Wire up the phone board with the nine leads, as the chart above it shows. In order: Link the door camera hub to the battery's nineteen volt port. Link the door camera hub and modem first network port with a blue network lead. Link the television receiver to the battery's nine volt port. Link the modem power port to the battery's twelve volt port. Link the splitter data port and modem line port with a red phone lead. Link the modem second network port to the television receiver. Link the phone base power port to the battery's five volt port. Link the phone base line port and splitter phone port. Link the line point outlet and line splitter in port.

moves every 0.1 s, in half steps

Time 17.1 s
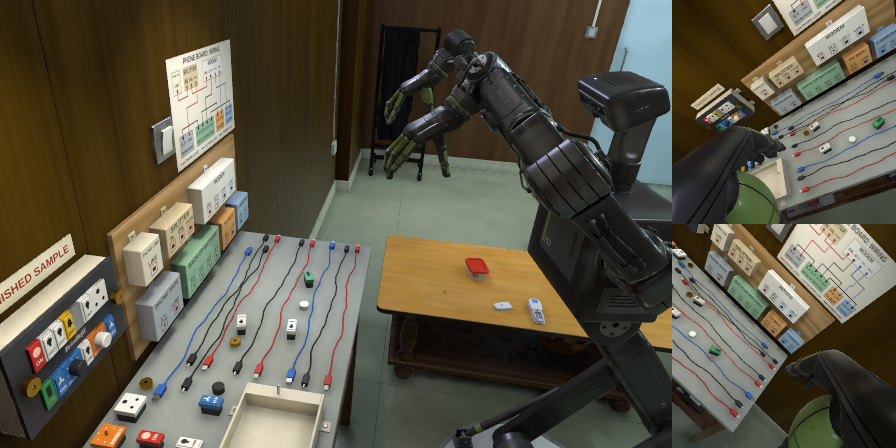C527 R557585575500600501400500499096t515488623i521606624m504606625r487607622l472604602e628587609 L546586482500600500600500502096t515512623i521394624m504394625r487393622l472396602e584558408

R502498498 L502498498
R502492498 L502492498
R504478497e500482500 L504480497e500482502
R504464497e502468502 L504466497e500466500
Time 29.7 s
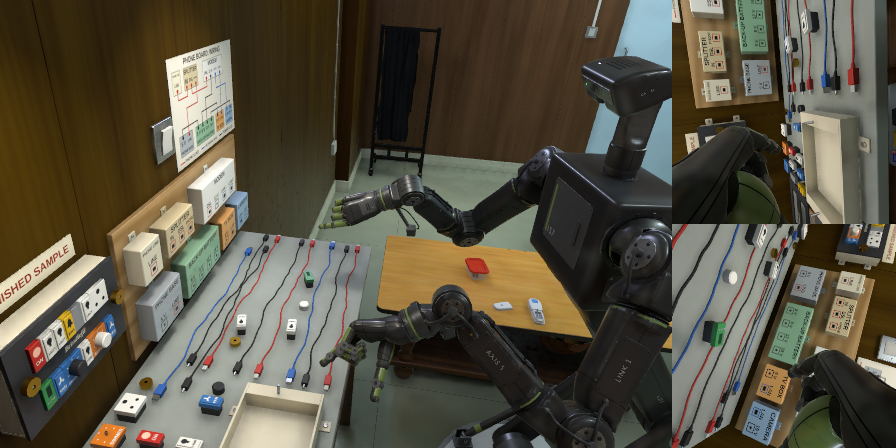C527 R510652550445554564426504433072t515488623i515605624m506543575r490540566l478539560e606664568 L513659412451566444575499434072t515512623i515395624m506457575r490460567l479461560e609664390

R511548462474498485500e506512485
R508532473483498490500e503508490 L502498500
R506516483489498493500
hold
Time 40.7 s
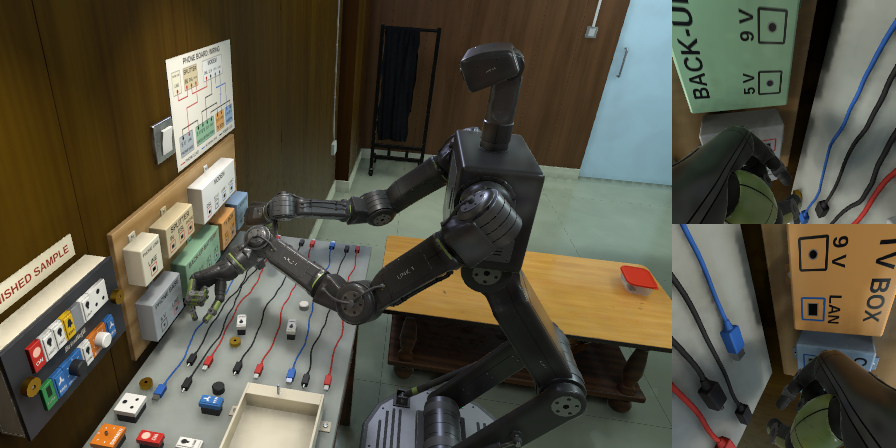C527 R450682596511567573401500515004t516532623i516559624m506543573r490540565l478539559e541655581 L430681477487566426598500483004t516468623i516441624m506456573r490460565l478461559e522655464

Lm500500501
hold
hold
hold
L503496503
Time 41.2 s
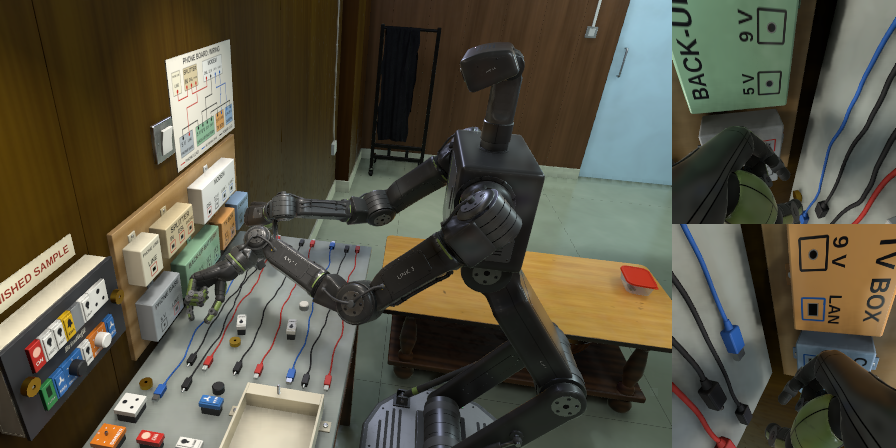C527 R450682596511567573401500515012t515528625i515566625m506543575r490540566l478539560e541655581 L430681477487566426598500482012t515472625i515434625m506456574r490460566l478461560e522655464

hold
hold
L502498499
hold
R504502501
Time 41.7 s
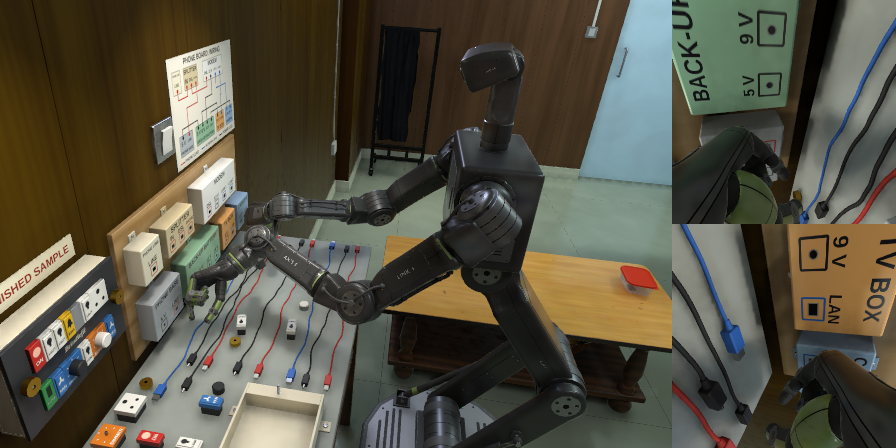C527 R450682596511567573401500515012t515528625i515566625m506543575r490540566l478539560e541655581 L430681478487566426598500482012t515472625i515434625m506456574r490460566l478461560e522655464

R506512504500502500500
R507522508500504500500
R508528510500506500500
R507528508
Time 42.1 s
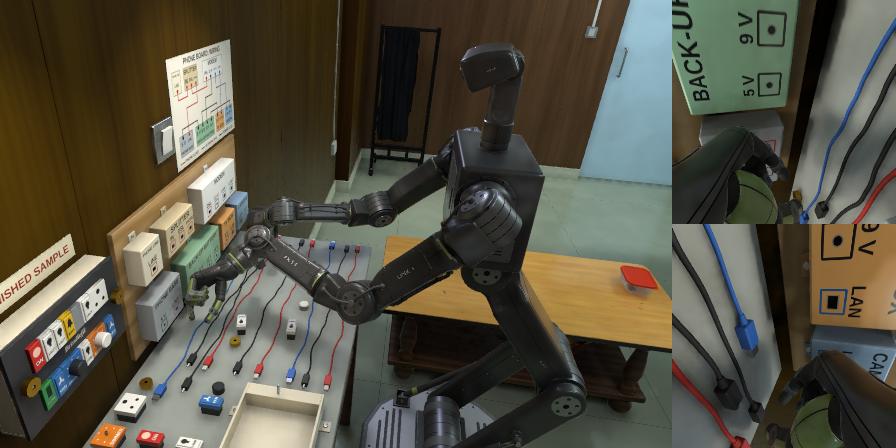C527 R451686598513567573402500518012t515528625i515566625m506543575r490540566l478539560e542656581 L430681478487566426598500482012t515472625i515434625m506456574r490460566l478461560e522655464

R506526506498504501500
R505524503
R504520501
R502512499
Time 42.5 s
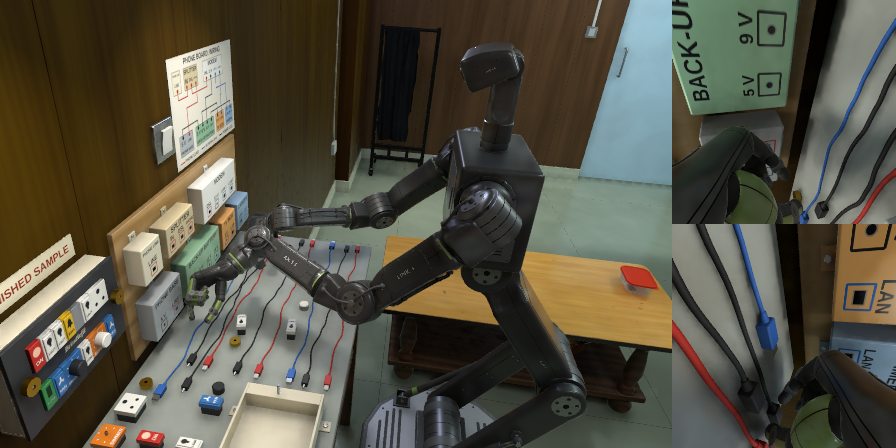C527 R452692599514568572402500520012t515528625i515566625m506543575r490540566l478539560e543656580 L430681478487566426598500482012t515472625i515434625m506456574r490460566l478461560e522655464

R502504499
hold
Rt500506500i500496501
hold
R503498501t500506500i501495500
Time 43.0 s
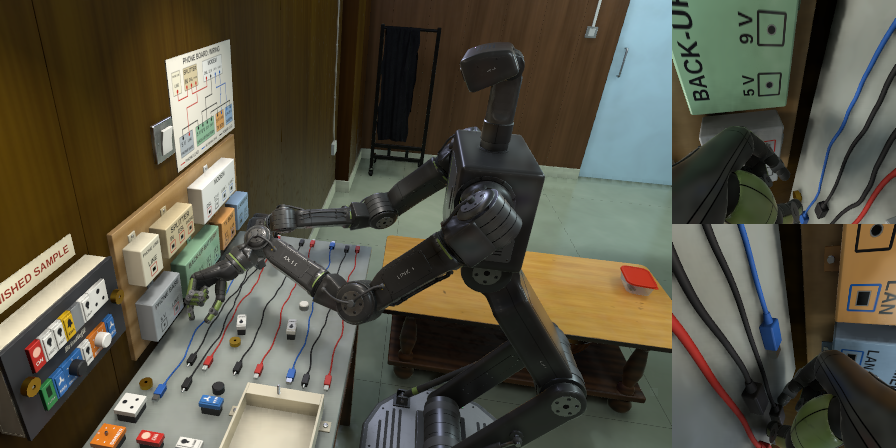C527 R452693598514568572402500520007t515531625i515563626m506543575r490540566l478539560e543657580 L430681478487566426598500482012t515472625i515434625m506456574r490460566l478461560e522655464

Rt500505500i501493500
Rt500505500i501493500
Rt500501499i500497499
Rt501506498i501493497m500500499r500500499l501500499
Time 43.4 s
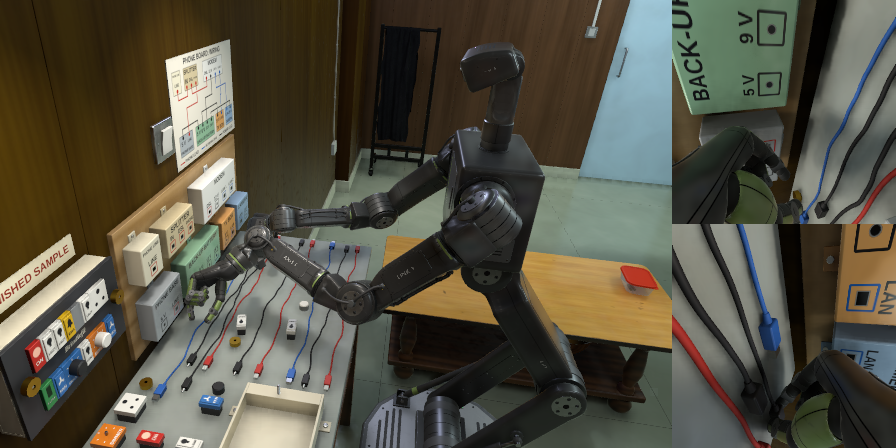C527 R452693598514568572402500520003t515534625i515560627m506543575r490540566l478539560e543657580 L430681478487566426598500482012t515472625i515434625m506456574r490460566l478461560e522655464

Rt501512496i502488495m500500497r500500497l501500497
Rt501509497i502492497
R502490499t501507498i501494498m500500497r500500497l501500497
R503482501m500500497r500500497l500500498
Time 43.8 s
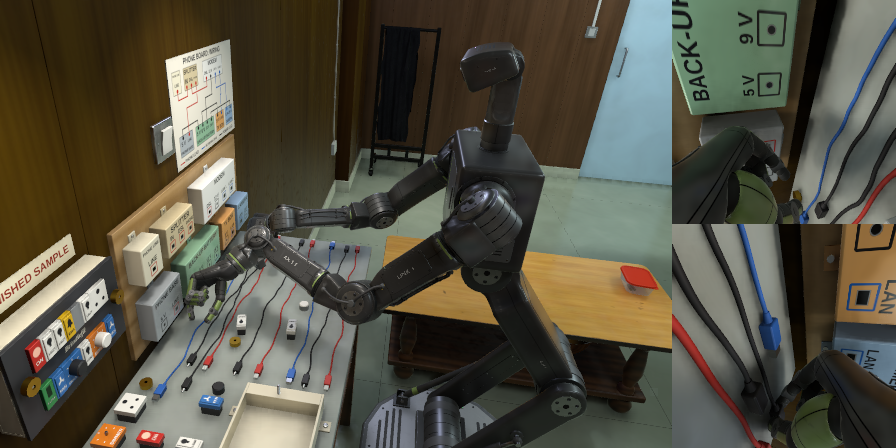C527 R452692598514568572402500520002t515535624i516559626m506544572r490540563l479539557e543657580 L430681478487566426598500482012t515472625i515434625m506456574r490460566l478461560e522655464

R504476518m500500497r500500497l500500498
R508476535m500500497r500500497l500501498
R510480543
R510482543t500506498m500500497r500501498l500501499
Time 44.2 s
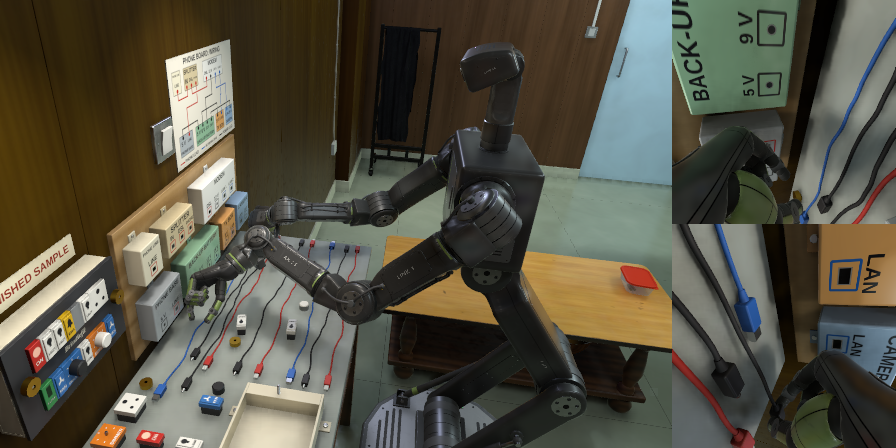C527 R453688605514568572402500520002t515535624i516560626m507544568r490540560l479540554e544657584 L430681478487566426598500482012t515472625i515434625m506456574r490460566l478461560e522655464

R510488543
R510494543
R509498541r499501499l500501499
R506498538
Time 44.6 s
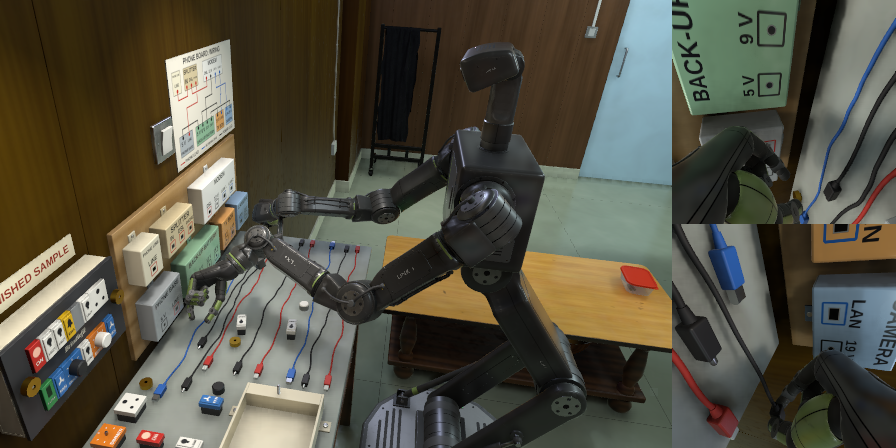C527 R455687614514568572402500520002t515535624i516559625m507544566r490541558l478540553e546657590 L430681478487566426598500482012t515472625i515434625m506456574r490460566l478461560e522655464

R506496523
hold
hold
R502498499
hold
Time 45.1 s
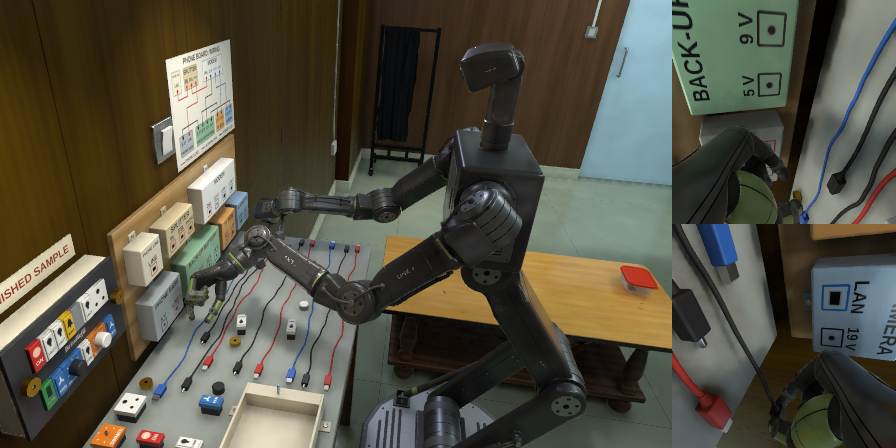C527 R455687617514568572402500520002t515535624i516559625m507544566r490542558l478541553e547657591 L430681478487566426598500482012t515472625i515434625m506456574r490460566l478461560e522655464

L504506501
L507516502
L509524503502500499500
L509528503
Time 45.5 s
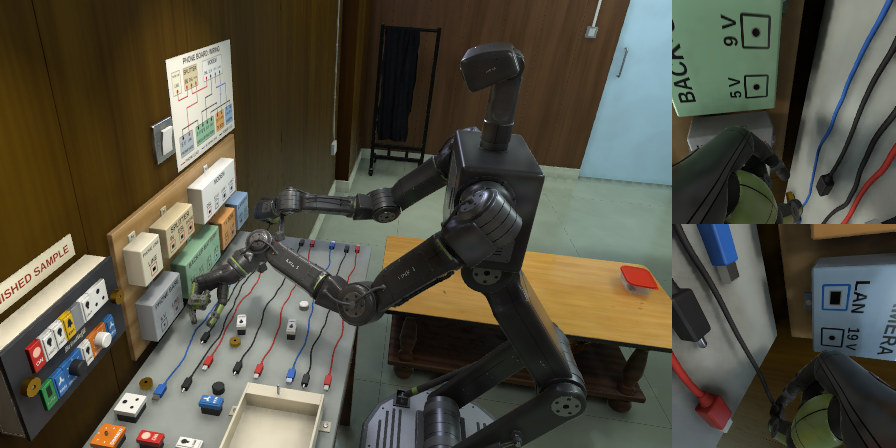C527 R455687617514568572402500520002t515535624i516559625m507544566r490542558l478541553e547657591 L431685479487567427598500482012t515472625i515434625m506456574r490460566l478461560e523657465

L511528503
L509528503
L508526504
L505524503
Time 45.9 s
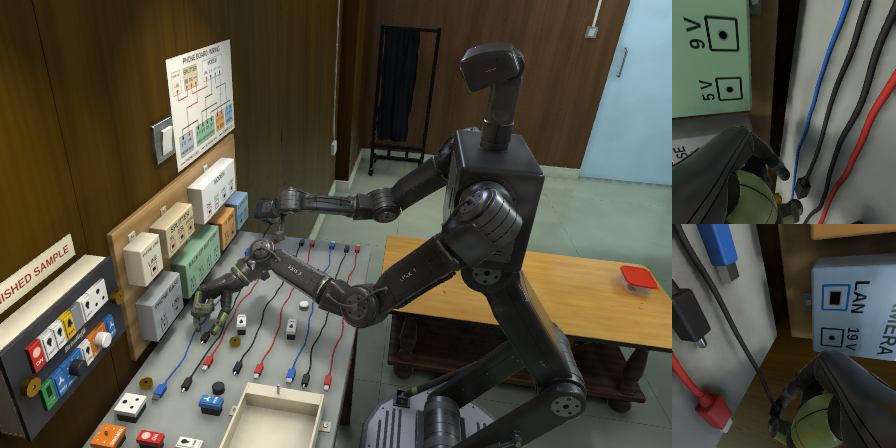C527 R455687617514568572402500520002t515535624i516559625m507544566r490542558l478541553e547657591 L433691479487567427598500482012t515472625i515434625m506456574r490460566l478461560e525658465

L503520501
L502516499
hold
hold
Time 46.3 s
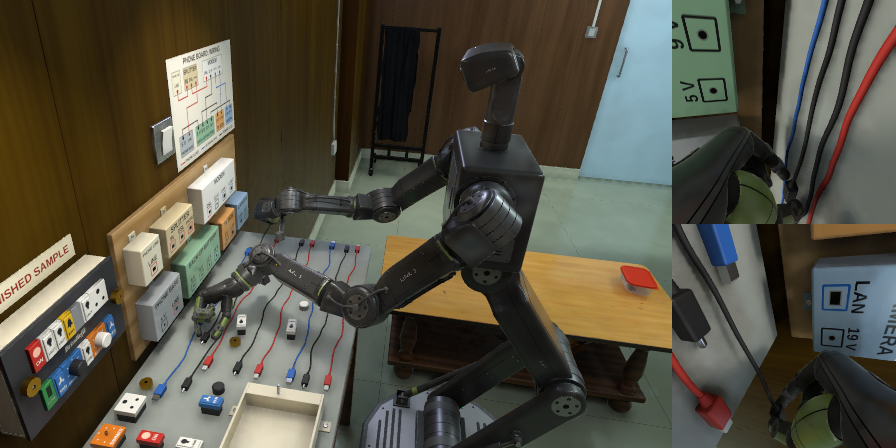C527 R455687617514568572402500520002t515535624i516559625m507544566r490542558l478541553e547657591 L433694479487567427598500482012t515472625i515434625m506456574r490460566l478461560e525659466

L502498499t500494500i500504500
hold
Lt500494500i500504500
Lt500495500i500504500
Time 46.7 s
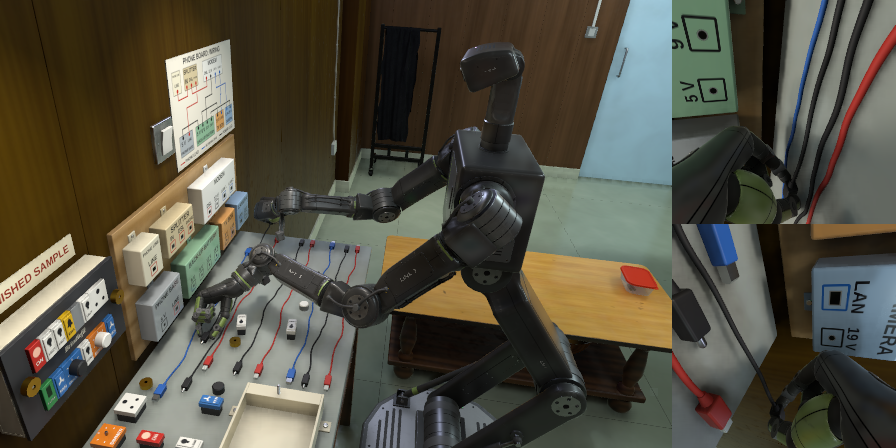C527 R455687617514568572402500520002t515535624i516559625m507544566r490542558l478541553e547657591 L433694479487567427598500482004t515467625i515438625m506456574r490460566l478461560e525659466

Lt500495500i500504500
Lt500497500i500502500
Lt501495498i501505498m500500499l501500499
Lt502490496i502510496m500500497r500500497l501500497
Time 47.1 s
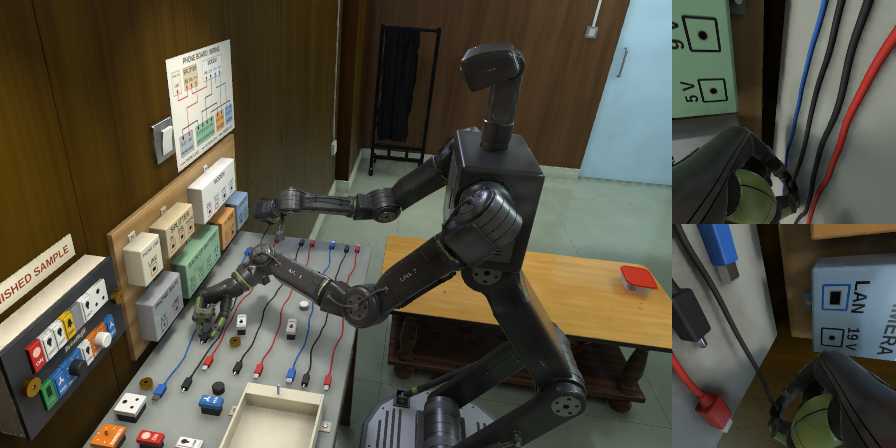C527 R455687617514568572402500520002t515535624i516559625m507544566r490542558l478541553e547657591 L433694479487567427598500482002t515465625i516440625m506456574r490460566l479461559e525659466

L502496499t502485494i502514495
L502488499i502513496m500500497r500500497l501500497
L502480499m500500497r500500497l501500497
L503470501t501487496m500500497
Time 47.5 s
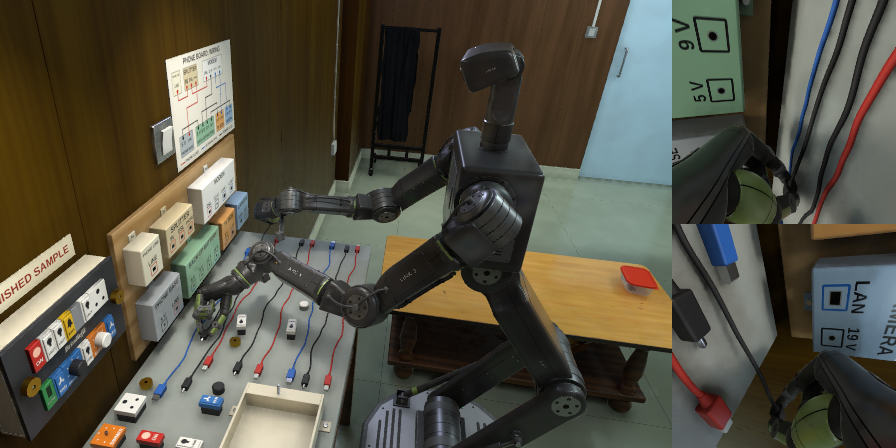C527 R455687617514568572402500520002t515535624i516559625m507544566r490542558l478541553e547657591 L433692480487567427598500482001t515464624i516440625m506456570r490460561l479461555e525659466

L503464503t501488496m500500497r500500497l500500498
L503474503m500500497r500500497l500500498
hold
Rt502507498m500501499 Lt501492498i501509497m500500497r500499498l500499498
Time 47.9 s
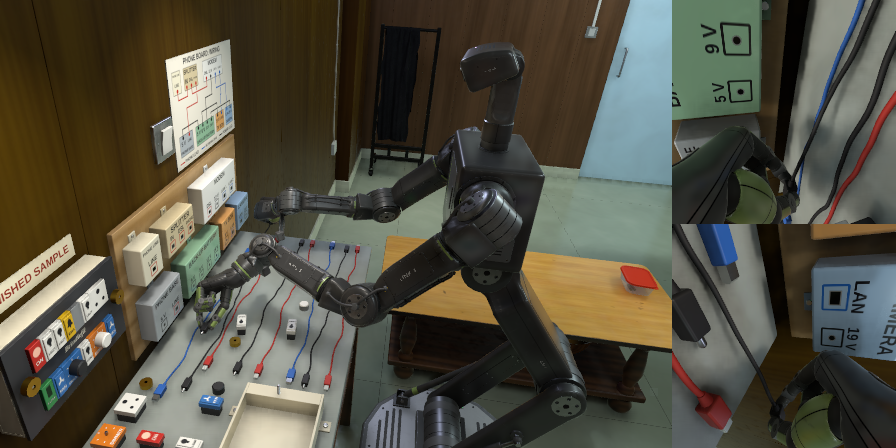C527 R455687617514568572402500520002t515535624i516559625m507544566r490542558l478541553e547657591 L433688480487567427598500482001t515464624i516440625m506456567r491460559l479461553e524658466

Lt501495499i501505498m500500497
Lm500499498
Lr499498500l500499500e503502509
Le511506520
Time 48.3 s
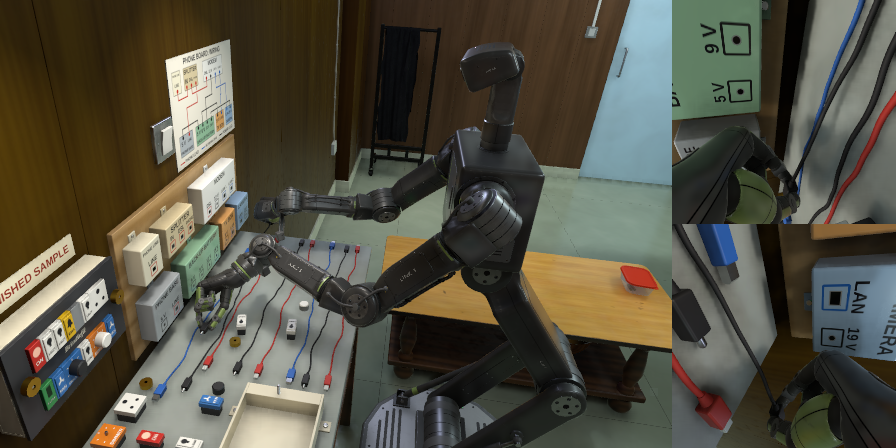C527 R455687617514568572402500520003t516535624i516560626m507545565r490542558l478541553e547657591 L433688480487567427598500482002t515465624i516440625m506455564r490458558l479459552e525658466

L502498499e512508523
Le507504515
hold
Rt500506498
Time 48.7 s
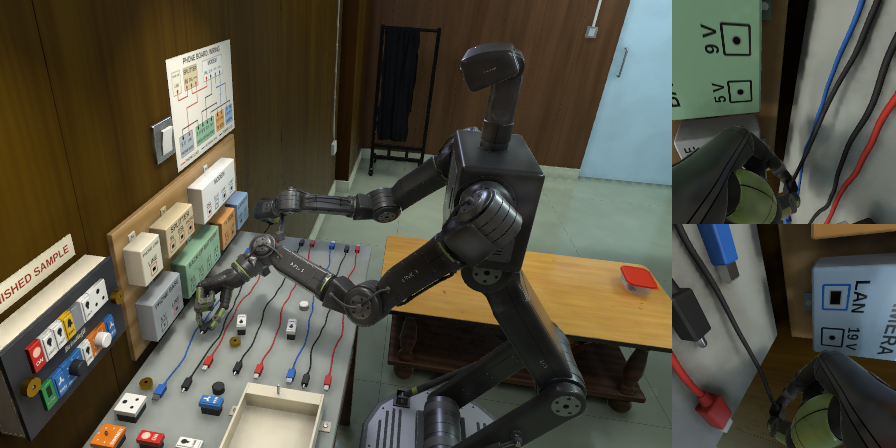C527 R455687617514568572402500520003t516535624i516560626m507545565r490542558l478541553e547657591 L433688480487567427598500482002t515465624i516440625m506455564r490458558l478459552e527660469

hold
hold
R501490497 L501486497
R501482497500498500500 L504472499500502500500
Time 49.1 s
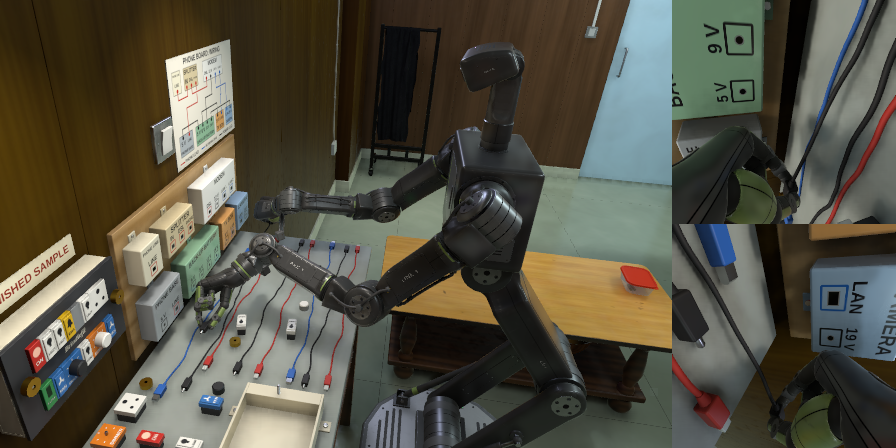C527 R455686617514568572402500520003t516535624i516559625m507545565r490542558l478541553e547657591 L433687480487567427598500482002t515465624i516440625m506455564r490458558l478459552e526660469

R504472499500492500500 L507456502500508500500
R509466503500486500500 L513448506500514500500e496498476
R513462508500478500500 L518438517501522502500e491494459
R515460512500472500500 L523434526500528500500e485488448
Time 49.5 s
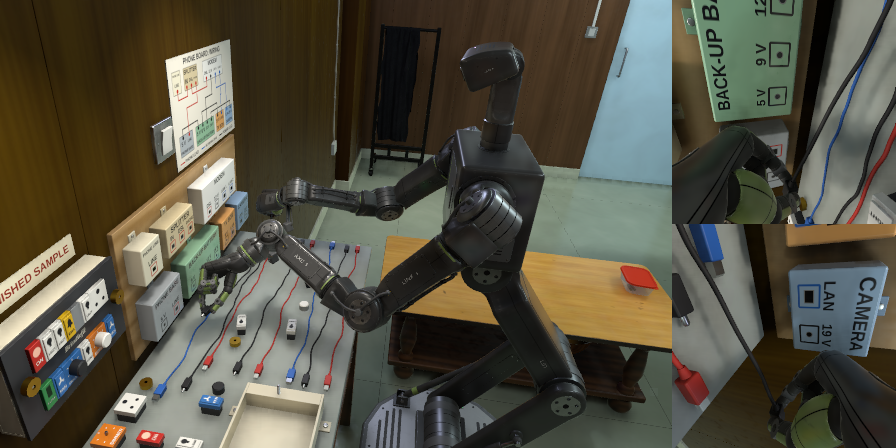C527 R456679618505568573400500507003t516535624i516559625m507545565r490542558l478541553e550658596 L435675483477567429595501470002t515465624i516440625m506455564r490458558l478459552e526660464

R518462515497468499500 L529436530500532500500t501493498i501507498e486486450
R520466515497466499500 L530438532500534500500t501491497i501508498r500500499
R517466513498464501500t500507499i501493498r500501500 L527444535500536500500t501490497i501510497m500500499l500499499
R516468511498464501500t500506499 L523454539500536500500t501492497i501508497r500499498
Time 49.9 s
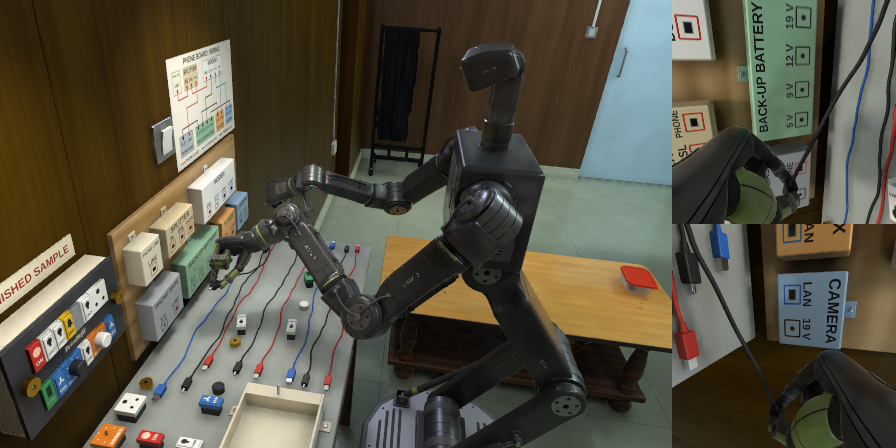C527 R459673620489568572401500484003t516535624i516559625m507545565r490542558l478541553e559658607 L439664490462567436586501449002t515464624i516440625m506455564r490458557l478459552e525658455

R514468504498464501500t500507498 L521470544500534500500t501494498i501507498
R509470495500464500500 L516486549500534500500t500495499i500505499r500500499
R506472485500464500500e520480542 L510504556500536500500m500500501r500501501l501501501
R504474480498464501500t500506498e516478537 L505516559502536499500
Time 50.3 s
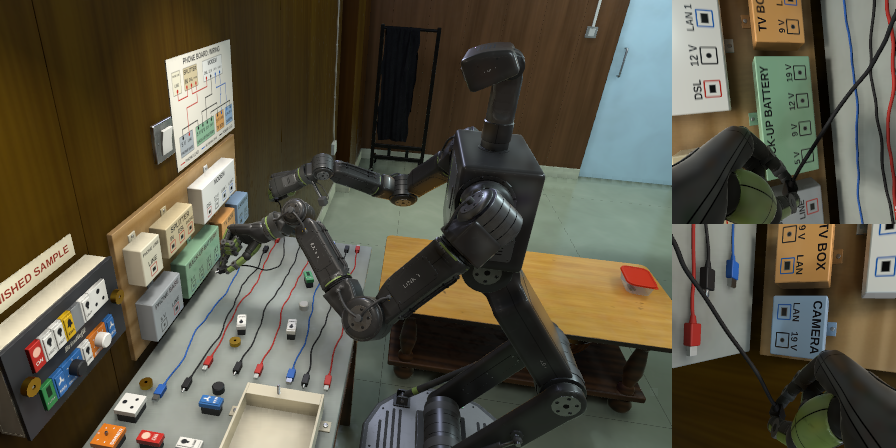C527 R460666619467569565411500455003t515535624i516560626m507545565r490542558l478541553e565655617 L442661503445566450567500426002t515465624i515439625m507455564r490458557l478459551e525658453

R501474477498464501500t500507498e513478532 L503524560502534499500i501506498
R499472477498464501500t500508498i501491497m500500499r500500499 L504524562500534500500t501493498i501508498
R501474477498464501500t501506498i501493498 L504524562500536500500t501495498i501506498
R501474477498464501500t501508498i501492498 L504522562502536499500t501494498i501506498
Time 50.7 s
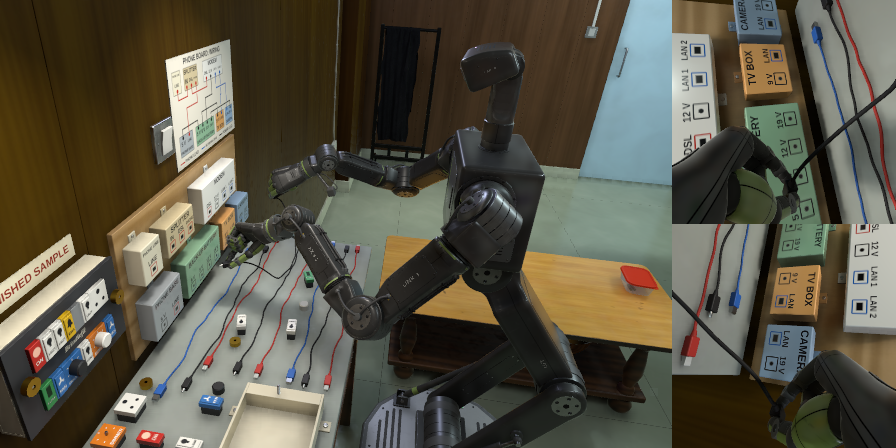C527 R459661614453569555424499435003t515535624i516559625m507545565r490542557l478541553e567650623 L442666516435567464549500413002t515465624i516440625m507455564r490458557l479459552e525659454

R501476477498464501500t501506498i501494498l500500499 L503522560502536499500
R499474477498464501500t501507498i501493498 L503522560503536501500t501492498i501507498
R499476477498464501500 L502522556501536502500t501490497i501509497m500500499r500499499l500499500
R499482477498464501500l501500500 L503522554500536500500t501489497i502510497l500499499
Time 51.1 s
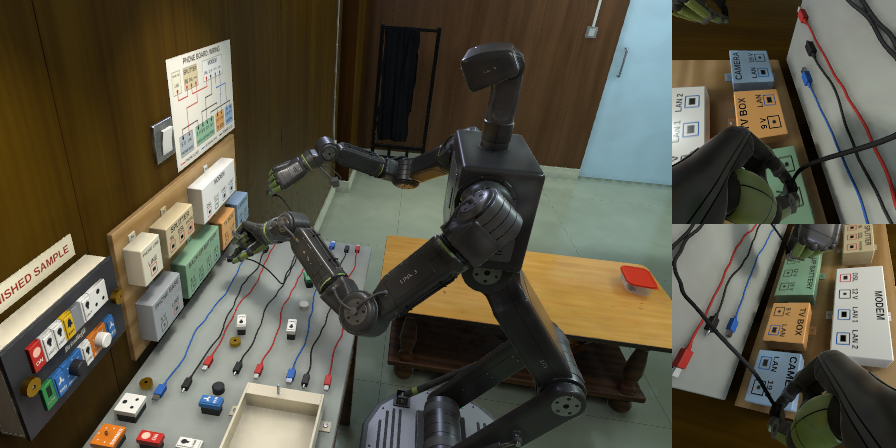C527 R458656609439569538446499416003t515535624i516559626m507545564r490542557l478541552e568645628 L442672531427567485521500402002t515465624i516440625m507455564r490457557l478459552e523657455

R497498478500464500500 L506516542502536499500t501488496i502512496
R493512479500464500500 L508510529502536499500t501487495i502513495r500500499
R490530482498464501500t501506499r500500501l500500501 L507506515500534500500
R487542485498468501500m500500501 L506500504502532499500t502489497i502511497m500500499
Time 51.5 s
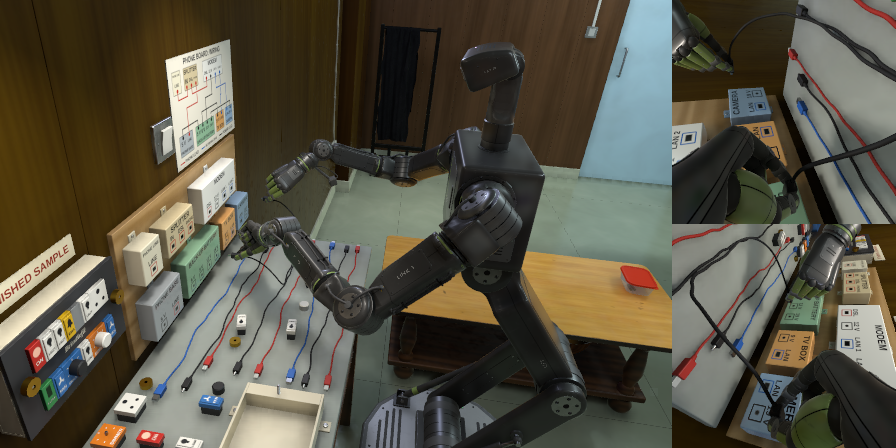C527 R456659605432569523467498406003t515534624i516559626m507545564r490542557l478541552e566643628 L443675538426567502498500400001t515464624i516441625m507455563r490457556l478458551e520653453

R484548489498474501500 L502502499502526499500t501490497i501509497
R482548491500480500500 L496504499500520500500t501492498i501507498
R484542495500488500500 L492506501500512500500t501494498i501506498
R485534499500494500500 L487506500m500500501
